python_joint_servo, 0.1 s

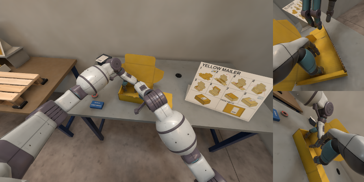R joints 28 15 -33 125 -1 -72 6, 619 -3 935, 40 -8 -91, 81 50 31, 45, tips 21 25 153, 30 91 155, 6 90 154. L joints 62 28 -49 78 79 -76 -59, 728 85 843, 0 3 -100, 0 100 3, 56, tips 21 -20 153, 30 -96 155, 6 -97 154. Torso joints 526. Base. Head 3 49. Camera 159 4 1497, 65 4 -76, 6 -100 0
right.servo_j([0.485, 0.270, -0.574, 2.177, -0.024, -1.256, 0.098])
right.gripper.move(0.045)
right.move_thumb(0.021, 0.025, 0.153)
right.move_index(0.030, 0.091, 0.155)
right.move_middle(0.006, 0.090, 0.154)
left.servo_j([1.081, 0.492, -0.849, 1.359, 1.383, -1.332, -1.029])
left.gripper.move(0.056)
left.move_thumb(0.021, -0.020, 0.153)
left.move_index(0.030, -0.096, 0.155)
left.move_middle(0.006, -0.097, 0.154)
torso.move(0.526)
base.move(0.000, 0.000, 0.000)
head.move(0.060, 0.859)

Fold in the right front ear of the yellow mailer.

right.servo_j([0.383, 0.253, -0.512, 2.228, -0.109, -1.245, 0.202])
right.move_thumb(0.021, 0.026, 0.153)
left.servo_j([1.067, 0.486, -0.856, 1.335, 1.378, -1.310, -1.055])
left.move_thumb(0.022, -0.020, 0.153)
left.move_index(0.030, -0.096, 0.154)
